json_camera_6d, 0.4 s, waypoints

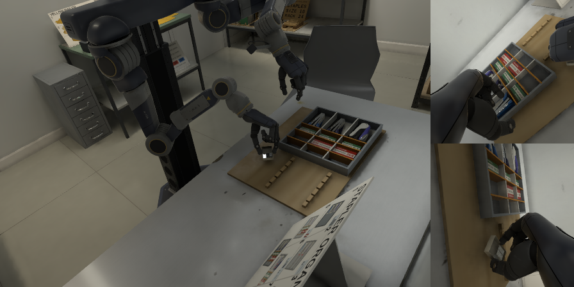R 164 20 913, 11 98 14, 99 -8 -15, 16, tips 15 25 125, 15 68 126, 7 43 69, -10 40 61, -21 40 55. L 257 -166 972, 16 78 61, -58 -42 69, 26, tips 15 -19 124, 15 -75 125, 6 -44 74, -10 -41 66, -22 -39 59. Base. Camera 1397, -16 -78 -61
{"right": {"position": [0.164, 0.020, 0.913], "rotation": [0.134, -0.157, 0.978, 0.985, -0.084, -0.148], "gripper": 0.016, "thumb": [0.015, 0.025, 0.125], "index": [0.015, 0.068, 0.126], "middle": [0.007, 0.043, 0.069], "ring": [-0.010, 0.040, 0.061], "little": [-0.021, 0.040, 0.055]}, "left": {"position": [0.257, -0.166, 0.972], "rotation": [-0.796, 0.465, -0.388, -0.585, -0.423, 0.692], "gripper": 0.026, "thumb": [0.015, -0.019, 0.124], "index": [0.015, -0.075, 0.125], "middle": [0.006, -0.044, 0.074], "ring": [-0.010, -0.041, 0.066], "little": [-0.022, -0.039, 0.059]}, "base": [0.000, 0.000, 0.000]}

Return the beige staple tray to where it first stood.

{"right": {"position": [0.159, -0.007, 0.891], "rotation": [0.136, -0.149, 0.979, 0.985, -0.087, -0.150], "gripper": 0.002, "thumb": [0.016, 0.032, 0.123], "index": [0.016, 0.062, 0.124], "middle": [0.007, 0.043, 0.067], "ring": [-0.010, 0.041, 0.059], "little": [-0.021, 0.040, 0.054]}, "left": {"position": [0.257, -0.165, 0.972], "rotation": [-0.793, 0.468, -0.391, -0.589, -0.421, 0.690], "gripper": 0.026, "thumb": [0.015, -0.019, 0.124], "index": [0.015, -0.075, 0.125], "middle": [0.006, -0.044, 0.074], "ring": [-0.010, -0.041, 0.066], "little": [-0.022, -0.039, 0.060]}, "base": [0.000, 0.000, 0.000]}
